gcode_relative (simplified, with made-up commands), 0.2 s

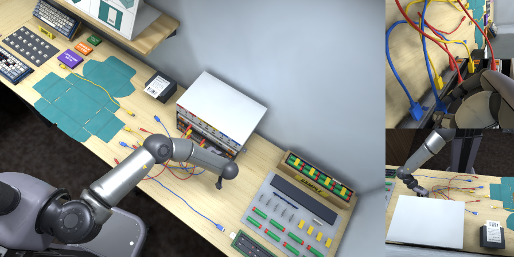R 515 -421 80, 50 -15 -85, 25 97 -3, 4, tips 13 28 104, 13 52 105, 6 38 53, -8 37 47. Base. Camera 81 -431 1130, 44 12 -89, 36 -93 5

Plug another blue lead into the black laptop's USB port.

G91 G1 X0.0 Y0.0 Z0.0 A0.0 B0.0 C0.0 S0.0
